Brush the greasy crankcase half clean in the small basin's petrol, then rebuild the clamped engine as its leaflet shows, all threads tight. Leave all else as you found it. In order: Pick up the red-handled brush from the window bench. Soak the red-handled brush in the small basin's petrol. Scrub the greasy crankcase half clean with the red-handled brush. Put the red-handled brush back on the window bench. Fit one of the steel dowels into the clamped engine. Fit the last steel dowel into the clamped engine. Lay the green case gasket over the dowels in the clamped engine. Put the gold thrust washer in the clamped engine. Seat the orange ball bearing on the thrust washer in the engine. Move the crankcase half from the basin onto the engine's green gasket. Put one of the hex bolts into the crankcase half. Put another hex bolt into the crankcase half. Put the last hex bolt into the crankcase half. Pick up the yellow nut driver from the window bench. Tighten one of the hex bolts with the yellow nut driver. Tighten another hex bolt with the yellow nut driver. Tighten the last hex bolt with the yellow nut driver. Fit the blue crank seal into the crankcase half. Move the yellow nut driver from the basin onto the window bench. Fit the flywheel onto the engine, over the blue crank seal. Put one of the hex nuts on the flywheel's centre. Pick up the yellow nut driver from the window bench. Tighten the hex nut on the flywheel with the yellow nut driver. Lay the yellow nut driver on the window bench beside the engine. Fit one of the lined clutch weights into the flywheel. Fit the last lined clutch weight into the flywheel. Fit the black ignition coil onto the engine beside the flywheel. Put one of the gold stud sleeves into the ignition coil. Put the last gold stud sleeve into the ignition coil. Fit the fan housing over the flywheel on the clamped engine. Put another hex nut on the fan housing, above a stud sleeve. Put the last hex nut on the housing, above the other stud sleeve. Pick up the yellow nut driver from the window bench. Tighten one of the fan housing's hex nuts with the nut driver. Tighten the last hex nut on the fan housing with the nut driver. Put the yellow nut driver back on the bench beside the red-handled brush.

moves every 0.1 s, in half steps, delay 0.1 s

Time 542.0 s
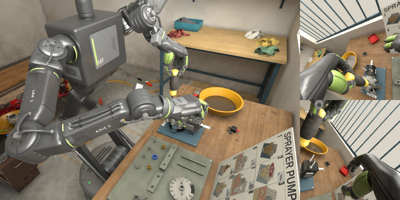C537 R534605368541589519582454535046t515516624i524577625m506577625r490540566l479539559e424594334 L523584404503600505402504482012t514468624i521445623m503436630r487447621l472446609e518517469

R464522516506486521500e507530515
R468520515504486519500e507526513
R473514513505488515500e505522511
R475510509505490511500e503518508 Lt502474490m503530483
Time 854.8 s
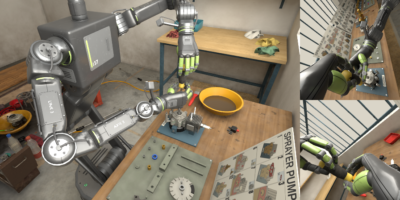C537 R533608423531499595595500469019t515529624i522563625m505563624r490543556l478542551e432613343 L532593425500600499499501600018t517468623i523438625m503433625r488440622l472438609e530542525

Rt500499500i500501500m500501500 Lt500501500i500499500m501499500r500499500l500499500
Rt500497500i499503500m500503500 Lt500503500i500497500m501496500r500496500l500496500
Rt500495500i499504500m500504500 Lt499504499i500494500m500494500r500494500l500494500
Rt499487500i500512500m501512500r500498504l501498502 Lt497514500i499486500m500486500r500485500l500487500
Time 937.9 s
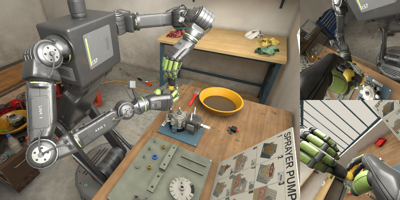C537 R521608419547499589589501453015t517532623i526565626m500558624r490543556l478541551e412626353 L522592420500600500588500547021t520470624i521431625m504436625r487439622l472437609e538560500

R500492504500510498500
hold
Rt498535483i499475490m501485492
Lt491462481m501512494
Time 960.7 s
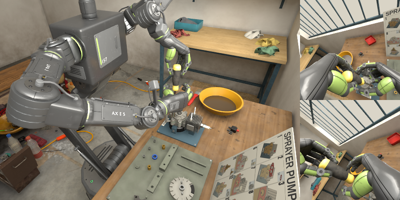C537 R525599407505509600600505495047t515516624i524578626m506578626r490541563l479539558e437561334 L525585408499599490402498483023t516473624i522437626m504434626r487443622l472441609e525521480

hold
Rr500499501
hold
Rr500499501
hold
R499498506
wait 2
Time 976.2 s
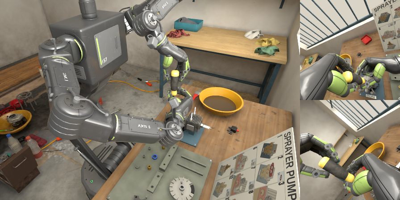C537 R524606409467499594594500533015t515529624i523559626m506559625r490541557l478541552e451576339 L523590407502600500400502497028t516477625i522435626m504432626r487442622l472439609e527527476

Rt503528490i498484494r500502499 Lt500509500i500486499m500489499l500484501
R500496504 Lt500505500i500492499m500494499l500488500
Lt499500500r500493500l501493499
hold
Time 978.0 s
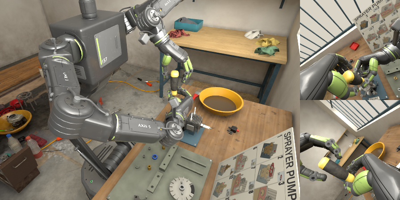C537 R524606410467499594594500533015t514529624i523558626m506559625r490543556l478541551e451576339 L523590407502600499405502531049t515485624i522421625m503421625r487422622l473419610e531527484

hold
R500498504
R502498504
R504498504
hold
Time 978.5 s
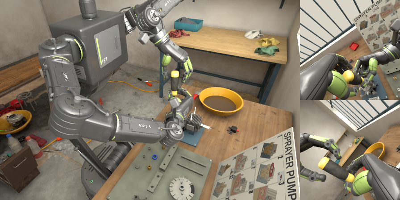C537 R524606410467499594594500533015t514529624i523558626m506559625r490543556l478541551e451576339 L523590407501600499405502531049t515485624i522421625m503421625r487422622l473419610e531527484

R502498504
hold
R500498504
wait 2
R498498502
R496498502
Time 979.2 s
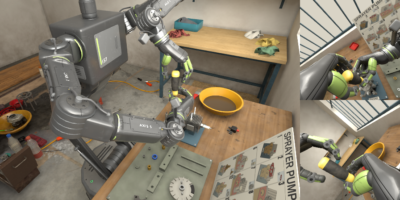C537 R525606410467499594594500533015t514529624i523558626m506559625r490543556l478541551e452576340 L523590407501600499405502531049t515485624i522421625m503421625r487422622l473419610e531527484

R494498501
R494498499
R494496499
R496496502
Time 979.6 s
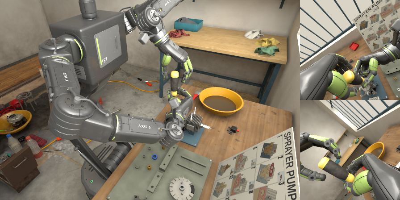C537 R524606409467499594594500533015t514529624i523558626m506559625r490543556l478541551e451576339 L523590407501600499405502531049t515485624i522421625m503421625r487422622l473419610e531527484

hold
hold
R498500504
hold
R500500502
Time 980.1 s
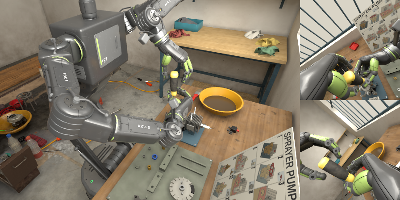C537 R523606409467499594594500533015t514529624i523558626m506559625r490543556l478541551e451576339 L523590407501600499405502531049t515485624i522421625m503421625r487422622l473419610e531527484

R500500502
R498502504
R498502504
hold
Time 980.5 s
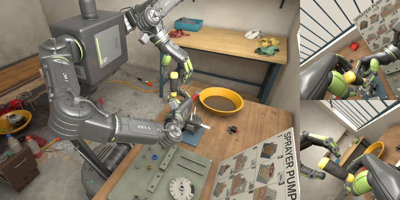C537 R523607409467499594594500533015t514529624i523558626m506559625r490543556l478541551e451576339 L523590407501600499405502531049t515485624i522421625m503421625r487422622l473419610e531527484

hold
R500498504
hold
hold
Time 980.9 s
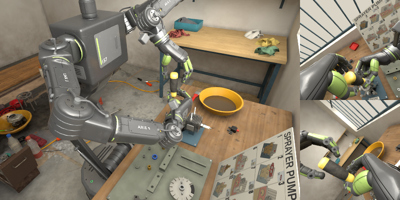C537 R523607409467499594594500533015t514529624i523558626m506559625r490543556l478541551e451576339 L523590407501600499405502531049t515485624i522421625m503421625r487422622l473419610e531527484

hold
hold
hold
hold
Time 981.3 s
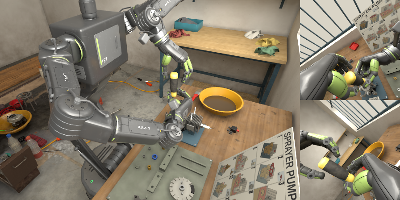C537 R523607409467499594594500533015t514529624i523558626m506559625r490543556l478541551e451576339 L523590407501600499405502531049t515485624i522421625m503421625r487422622l473419610e531527484

hold
hold
hold
hold
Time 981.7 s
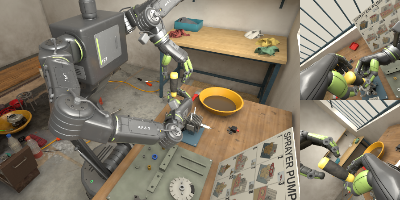C537 R523607409467499594594500533015t514529624i523558626m506559625r490543556l478541551e451576339 L523590407501600499405502531049t515485624i522421625m503421625r487422622l473419610e531527484

hold
R498500502
hold
R500500502
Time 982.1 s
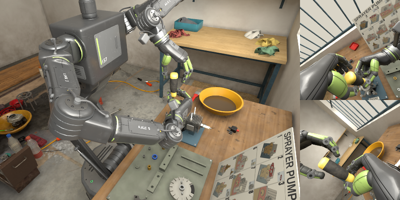C537 R523607409467499594594500533015t514529624i523558626m506559625r490543556l478541551e451577339 L523590407501600499405502531049t515485624i522421625m503421625r487422622l473419610e531527484

R500500504
Rt505528489
hold
hold
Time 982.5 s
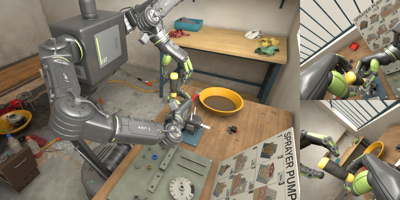C537 R523608409467499594594500533015t514529624i523558626m506559625r490543556l478541551e451577339 L523590407501600499405502531049t515485624i522421625m503421625r487422622l473419610e531527484

R500498502 L500500504500510500500
R502498502 L500504504500522502500
R502498504 L498506504500528502500
R502498504 L498506504500530500500
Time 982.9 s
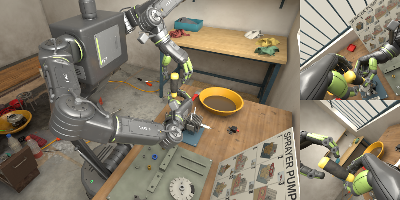C537 R524608409467499594594500533015t515529624i524558626m506559625r490543556l478541551e451577339 L523591407500600499409501541049t515485624i522421625m503421625r487422622l473419610e533528486

R502498504 L500504502500526500500
L500504502498518500500
L498502504498510500500
hold
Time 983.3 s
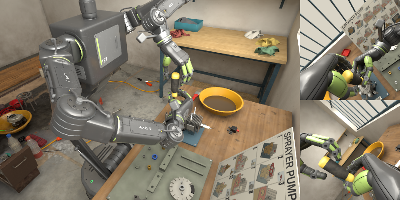C537 R524608410467499594594500533015t515529624i524558626m506559625r490543556l478541551e452577340 L523592407501600499417501556049t515485624i522421625m503421625r487422622l473419610e536531490

hold
hold
Rt505538483i496479491m499482491 L500498502t500495500i499505500m501505500r500505500l500503500
Rt505540481i496478490m499481490
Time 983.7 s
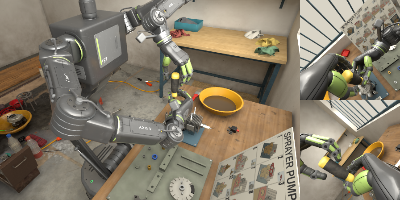C537 R524608409467499594594500533015t515529624i523558626m506559625r490543556l478541551e452577340 L523592407501600499418501557048t515485624i522421625m503421625r487422622l473419610e536531491

Rt506541480i497476489m501480490 Lt500495500i500505500m500505500r500505500l500503500
Ri498475489 Lt500496500i500504500m500505500r500505500l500503500
R500498502 Lt500497500i500504500m500505500r500505500l500503500
Lt500497500i500504500m500505500r500505500l500504500
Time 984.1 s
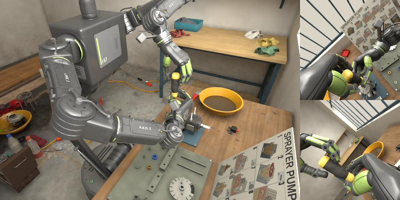C537 R524608409467499594594500533010t517531624i526559626m502554624r490543556l478541551e452577340 L523592407501600499418501557035t515479624i521428625m504429625r487429622l473424610e536531491

Rt502539480i492474487m503489494 Lt500496500i500504500m500505500r500505500
Lt500496500i500504500m500499500r500505500l500504500
Lt500496500i500504500r500506500l500504500
Rt501538480i493472486m503489493 Lt500496500i500499500r500506500l500504500
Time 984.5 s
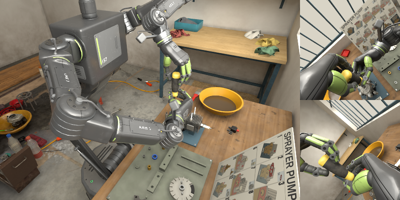C537 R524608410467499594594500533009t517532623i525560626m502553624r490543556l478541551e452577340 L523592407501600499418501557028t515474624i521432625m504431625r487436622l473428610e536531491

Lt500496500i500499500r500506500l500505500
Lt500496500r500506500l500505500
Rt498537481 Lt500499500r500506500l500506500
Lt500488496i500508498m500504499r500493500l500500499
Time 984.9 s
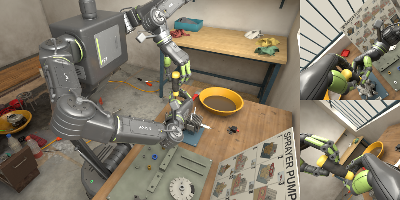C537 R524608410467499594594500533009t519533623i526560626m506554624r490543556l478541551e452577340 L523592407501600499418501557026t516471625i521430626m504429625r487443622l472435610e536531490

R498496502500500500500 L500498504t502473489i499517495m500508497l500498500
Lt504461480i499524492m500512496
R498498502t498536482i492471486
Lt503464482i499525491m501513496r500501500l500501500
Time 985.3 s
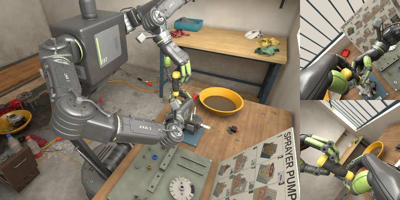C537 R524608410467499594594500533009t519534623i526560626m506554624r490543556l478541551e452577340 L523592407501600499418501557021t517467623i522431625m504430625r487436622l472434610e536531490

R498498502500508498500 L500498504500508500500r500501500
R494498501500520498500 L500498504500520500500
R490498501500532500500t497536482e450502479 L500498504500532500500
R490498501500540500500 L500498504500540500500e515516534
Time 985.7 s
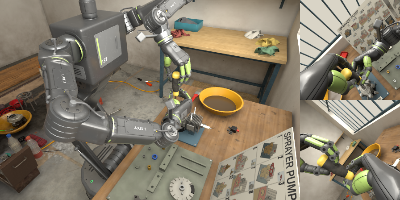C537 R524608409477499597597500523009t519534623i526560626m506554624r490543556l478541551e448577338 L523592407501600499424501565021t517467623i522431625m504430625r487437622l472435609e537532492

R490498503500540498500 L500498504500540502500
R490498503500536498500 L500498504500536502500
R492498503498530500500t496535482m499488493 L502498504498530500500
R492498503498524500500 L504498502498524500500
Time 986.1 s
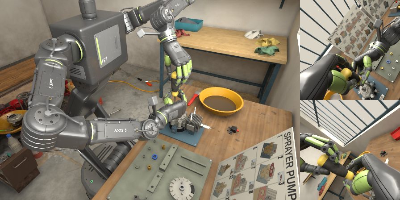C537 R524608409505499600600501495009t519534623i526560626m506554624r490543556l478541551e435581334 L522592407500600499446501584021t517467623i522431625m504430625r487437622l472435609e539536499

R492498503498516498500 L502496502500516500500
L502496502
Rt496534483i492470485m500487493 L502496502498502500500
R497500506
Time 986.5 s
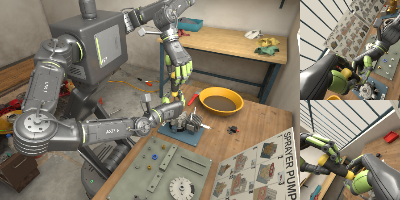C537 R524608409515500599599501485009t518534623i526561626m505555624r490543556l478541551e429584334 L522592407500600499454501589021t517467623i522431625m504431625r487437622l472435609e541538501

R497500506
hold
R498500504500494498500 L502496502500496500500
R500500504500488498500t495534483i492469485 L502496500500486500500
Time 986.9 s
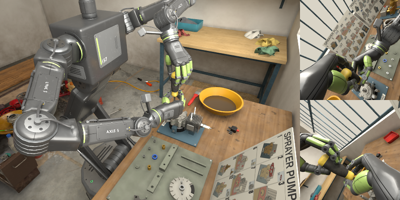C537 R524608409515500599599501485009t517534623i526561626m504554624r490543556l478541551e429584334 L522593407500600499454501589021t517467623i522431625m504431625r487437622l472435609e541538501

R502498504500480498500 L504496500500478500500
R504498504500472498500 L502494502500472500500e490480483
R504498504500468498500 L502494502500468498500
R502498504500466498500 L502494502498466498500
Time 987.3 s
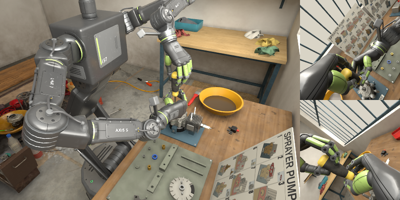C537 R524607409497499600600501503008t517534623i526560626m504554624r490543556l478541551e436580334 L522592407500600499439501579021t517467623i522431625m504431625r487437622l472435609e539535498

R502498504500466498500 L502494502498466500500t501464482m501513495
R502498504498468498500 L502494504500468500500
R502498504498474498500 L502494504500472500500
R502498502500480498500t494534483i492468484 L502494502500478500500
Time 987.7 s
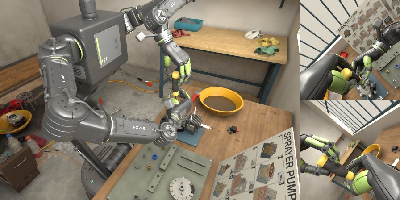C537 R524607410473499596596501527009t517534623i526560626m504554624r490543556l478541551e448576338 L523592407501600499422501562021t517467623i522431625m505431625r487437622l472435609e537532493

R500498502500486498500 L500494504500486500500
hold
L500496504
hold
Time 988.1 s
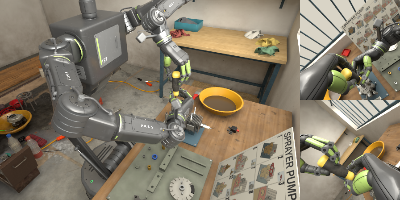C537 R524607410465500594594501535009t516534623i524560627m504555624r490543556l478541551e453575340 L523592407501600499417501555021t517467623i522431625m505431625r487437622l472435609e536531490

hold
R498498502500500500500
L500496502500500502500
R496498502500500502500 L500494502500500504500
R494500499 L500494502500502504500
R494500499500502502500 L500496502500502504500
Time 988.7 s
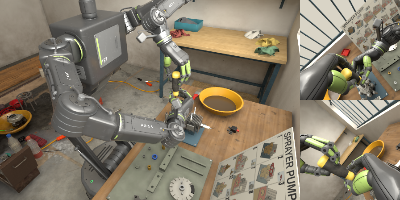C537 R524607410465499594593503535009t516534623i524560626m504555624r490543556l478541551e453575340 L523592407500600499417500555021t517467623i522431625m505431625r487437622l472435609e536531490

R496500500500502502500t494534483i493468483m501486492 L500496502500500504500
R496498500 L500494502500500504500
R496498500500500500500
hold
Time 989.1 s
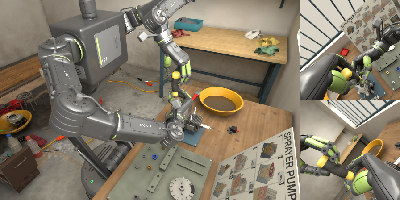C537 R523607409465499594594505535009t516534623i525560626m504555624r490543556l478541551e452574340 L522592406497600499417498555021t517467623i522431625m505431625r487437622l472435609e536532491

hold
L502496504498500502500
hold
hold
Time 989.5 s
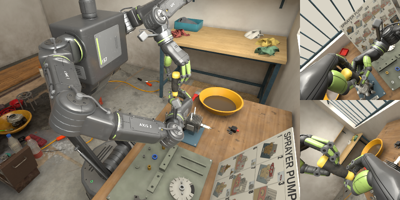C537 R523607409465499594593506535009t516534623i526560626m505554624r490543556l478541551e452574340 L522592406496600498417498555021t517467623i522431625m505431625r487437622l472435609e536532491

R498500502500500500500
hold
Ri492467482m501487493 L500496504500500502500
R498500502500502498500
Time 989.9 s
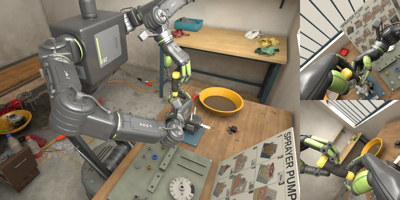C537 R523607409465499594593507535009t516534623i526560626m505554624r490543556l478541551e453574340 L522592406496600498417498555021t517467623i522431625m505431625r487437622l472435609e536532491

Rm499489494
R498496498t499534484i492469483m498494498
Rt512529487i495478488m498488493 L499500506
R500496500t513523491i498489496m499489494
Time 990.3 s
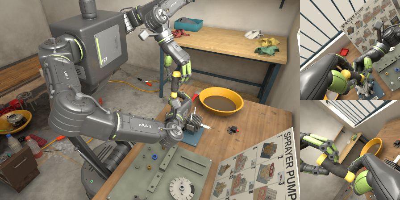C537 R523608409465499594593507535000t502542619i522548622m506551623r490543556l478541551e452574339 L523592406496600497416498555021t518467624i522431625m505431625r487437622l472435609e537532491

Rt504507498i499495498m500496498
Rt499499499i498499498m501500499 Lt499464483
Rt498497499i496501498m502503499
Rt499496500i499503499m501505500
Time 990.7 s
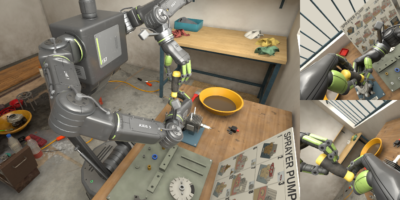C537 R523608409465499594594507535000t503539620i524550623m506551623r490543556l478541551e452574339 L523591406496600497416498555021t518467624i522431625m505431625r487437622l472435609e537532491

Rt506480503i501519501m501520502r500498504l500499504 L497500506
Rt510475504i499527501m500523502r500499503l500499503
Rt510484503i499528500m500518501r500498506l501498505 Lt505465483m500516494
Rt506494502i499514501m500509501r500499504l500500503 Lt506471488i498519494m500514495
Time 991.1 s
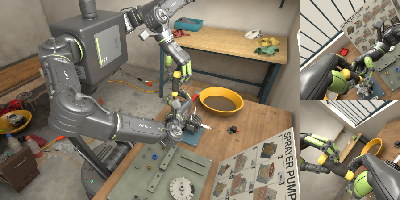C537 R523608409465499594594506535033t507522622i524570624m507569624r490542559l478541553e452574339 L523592407495600497417497555021t511467623i523433625m505429626r487437622l472435609e537533491

Rt504499501i501500501r500500504l500500503 Lt506476491i498516495m500513495
Ri501494501r500500502l500500502
Rr500500502 Lt506475490m500512496
Rr500500502l501500501
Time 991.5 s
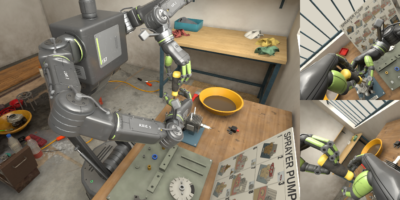C537 R523607409465499594594506535049t514515624i524580625m507578625r490541564l478540557e452574339 L523592407495600498417497555022t513468624i522433625m505430625r487437622l472435609e537533491

Rr500500502l501500501
Rr500499501
Rl500499501
hold
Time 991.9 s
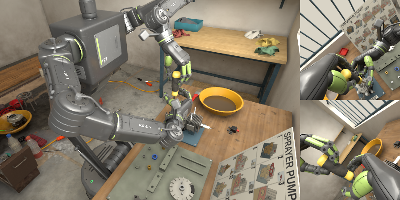C537 R523607409465499594594506535048t515515624i524578625m507578625r490541566l479540559e452574339 L523592407495600498417497555022t514468624i522432625m504431625r487437622l472435609e537533491

hold
R502494498
R505492494
R505492494
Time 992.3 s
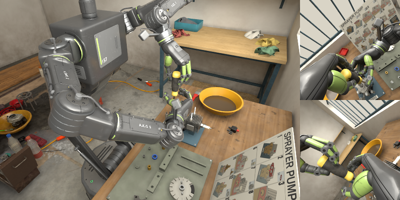C537 R523607408466499594594506534048t515515624i524578625m507578625r490540566l479539559e452574339 L523592407495600498417497555022t514468624i522432625m504431625r487437622l472435609e537533491

R505492494
Lt505474490i498517495m501510496
R500496502
hold
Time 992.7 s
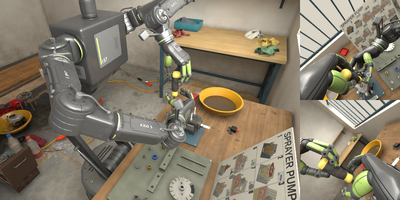C537 R524606407465499594594506535048t515515624i524578625m507578625r490540566l479539559e452573340 L523592407495600498417497555022t515468624i521432625m504431625r487437622l472435609e537533491

hold
Rt500505500i500495500m500495500
hold
Rt500505500i500495500m500495500
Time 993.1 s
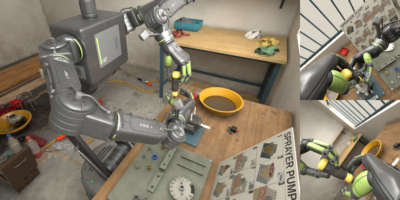C537 R524606407465499594594506535043t515517624i524575625m507575625r490540566l479539559e452573340 L523592407495600498417497555022t516468624i521432625m505431624r487437622l472435609e537533491

Rt500504500i500495500m500495500
Rt500504500i500495500m500495500
Rt500504500i500495500m500495500
Rt500504500i500495500m500495500
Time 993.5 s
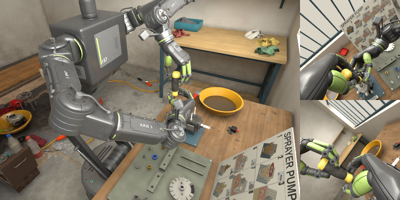C537 R524606407465499594594506535031t515523624i524569625m507569625r490540566l479539559e452573340 L523592407495600498417497555022t516468624i521432625m505431624r487437622l472435609e537533491

Rt500504500i500495500m500495500
Rt500504500i500495500m500495500
Rt500504500i500495500m500498500
Rt500499500i500495500m500500499
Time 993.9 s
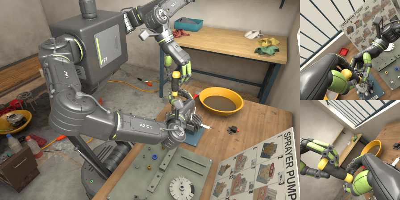C537 R524606407465499594594506535023t515526625i524563626m507564626r490540566l479539559e452573340 L523592407495600498417497555022t516468624i521432625m505431624r487437622l472435609e537533491

Rt501510498i499496499m499495498r500500499l500500499
Rt502521494i498491497m499489496r500500497l501501498
Rt503529489i498487494m499486494l501501497
Ri498487495r500500497
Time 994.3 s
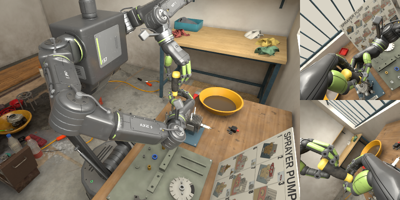C537 R524606407465499594594506535019t515528624i524562626m506563625r490540564l479539558e452573340 L523592407495600498417497555022t517468624i521432625m505431624r487437622l472435609e537533491

Rt503528490i498486495m500486495r500500497l500500498 Lt501472488i499519494
Rm500486494r500500497l500500498 Lt501468486i499521493m500510497
Rr500500497l500500498 Lt502465483i499524492m500512496
Lt502463482i499525491
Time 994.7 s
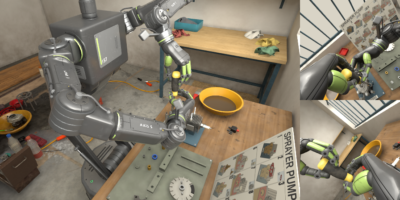C537 R524606407466499594594506534018t515529624i524562625m507563625r490540560l479540555e452573340 L523592406495600498417497555021t517468624i521431625m504431625r487437622l472435609e537533491

Rr500501497l500501498 Lt500480493i500513497m501506498
Lt500501500i501500500m501500500
Lt500503500i500498500m501498500r500498500l500498500
Rr500501499l500501498 Lt500504500i499496500m500496500r500495500l500495500
